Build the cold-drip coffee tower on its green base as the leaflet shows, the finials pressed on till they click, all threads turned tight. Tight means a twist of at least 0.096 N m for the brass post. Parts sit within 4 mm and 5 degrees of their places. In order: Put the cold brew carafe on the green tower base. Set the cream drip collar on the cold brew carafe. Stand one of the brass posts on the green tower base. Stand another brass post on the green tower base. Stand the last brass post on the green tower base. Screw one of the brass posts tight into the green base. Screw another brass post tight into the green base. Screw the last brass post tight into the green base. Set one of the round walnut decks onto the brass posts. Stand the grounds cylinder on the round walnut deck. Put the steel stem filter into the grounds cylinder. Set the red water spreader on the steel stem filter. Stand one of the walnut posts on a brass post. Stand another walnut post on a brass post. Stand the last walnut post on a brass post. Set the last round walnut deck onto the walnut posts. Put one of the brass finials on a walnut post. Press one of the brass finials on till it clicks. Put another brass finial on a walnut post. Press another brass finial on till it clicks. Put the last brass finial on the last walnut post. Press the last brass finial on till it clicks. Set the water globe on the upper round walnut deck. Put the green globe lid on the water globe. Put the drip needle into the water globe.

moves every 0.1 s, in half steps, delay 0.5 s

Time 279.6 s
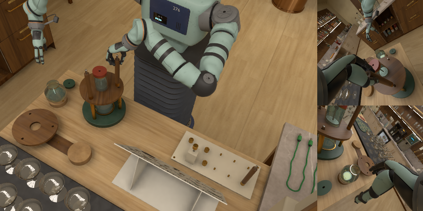C552 R388722485500600500502500400075t513496604i518583606m503583605e411650571 L474698454500600501600500501013t514475605i518449605m504449605e554676410

L503498499505500496500
L503496499
hold
hold
L504500500
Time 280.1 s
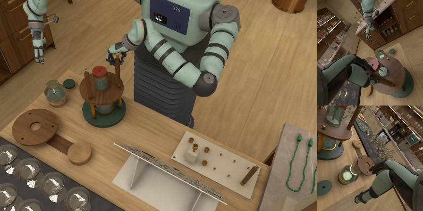C552 R388722485500600500502500400075t513496604i518583606m503583605e411650571 L474698454501600503600499502013t514475605i518449605m504449605e554676410

L504504500
L503506502
L503504502
L503504502
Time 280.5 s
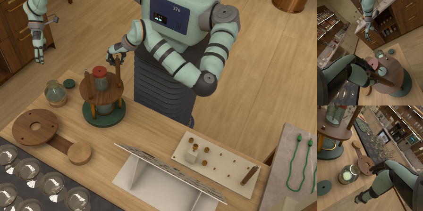C552 R388722485500600500502500400075t513496604i518583606m503583605e411650571 L474698454502600504600497501013t514475605i518449605m504449605e554675410

L504504500
hold
hold
hold
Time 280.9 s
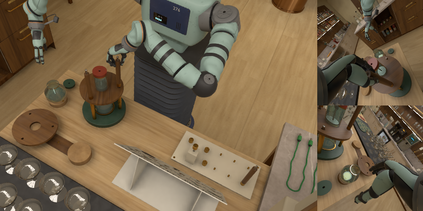C552 R388722485500600500502500400075t513496604i518583606m503583605e411650571 L474700454502600504600497501013t514475605i518449605m504449605e554676410

L502502501
L502506501
L503508502
L504506500
L504502500
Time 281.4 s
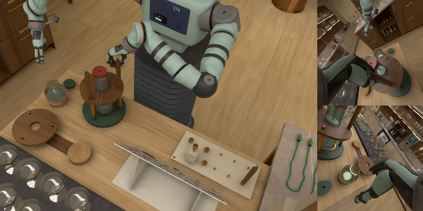C552 R389722485500600500502500400075t513496604i518583606m503583605e411650571 L475701454502600504600498501013t514475605i518449605m504449605e554677410

hold
hold
hold
L502496501
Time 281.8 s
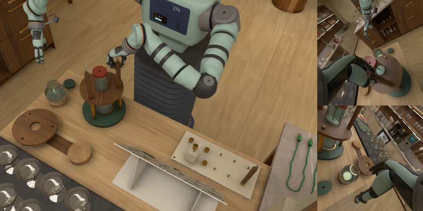C552 R388722485500600500502500400075t513496604i518583606m503583605e411650571 L475703454502600504600497501013t514475605i518449605m504449605e555678410

L500494504
L500496507
L501496506
hold
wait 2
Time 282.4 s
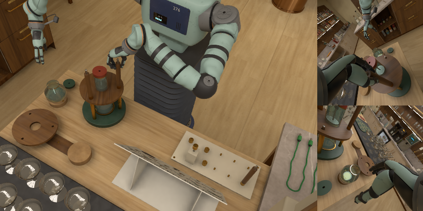C552 R388722485500600500502500400075t513496604i518583606m503583605e411650571 L474703454502600504600497501013t514475605i518449605m504449605e555679410

L505500496
L509500494
hold
hold
hold
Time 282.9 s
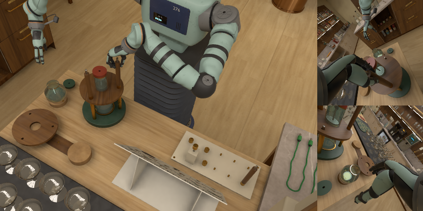C552 R388722485500600500502500400075t513496604i518583606m503583605e411650571 L474703455502600504600497501013t514475605i518449605m504449605e554678410

L502498501t498509499i500495500m500495499
Li499495500
Lt499510499m501495499
Lt498511499i499495499m500494500
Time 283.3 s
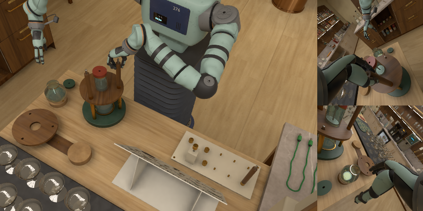C552 R389722485500600500502500400075t513496604i518583606m503583605e411650571 L475703454502600504600498501013t514475605i518449605m504449605e555679410

Lt499503500i500494500m500494501
Lt499499500i501495500
Lt499496500m500498501
hold
